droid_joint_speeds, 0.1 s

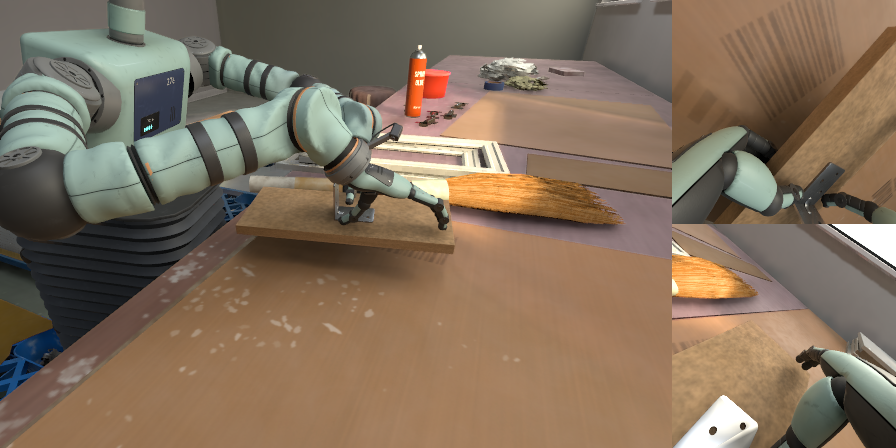R joints 66 70 -38 98 82 -73 67, 648 -277 86, 10 18 -98, 100 -1 10, 81, tips 13 -32 89, 18 110 90, 4 110 91. L joints 92 19 -66 64 -84 51 -58, 578 -211 81, -4 -100 3, -2 3 100, 10, tips 12 -29 104, 17 -51 104, 4 -52 105. Torso joints 141. Camera 641 -780 362, -13 87 -48, 99 16 1

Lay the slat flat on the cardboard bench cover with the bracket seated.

[-0.34, -0.05, 0.10, -0.07, -0.16, 0.53, -0.18, 0.00, 0.000, 0.000, 0.000, 0.000, 0.000, 0.000, 0.000, 0.000, 0.000, 0.03, -0.07, -0.17, -0.09, -0.11, 0.01, 0.04, 1.00, 0.000, 0.000, 0.000, 0.000, 0.000, 0.000, 0.000, 0.000, 0.000, 0.000]
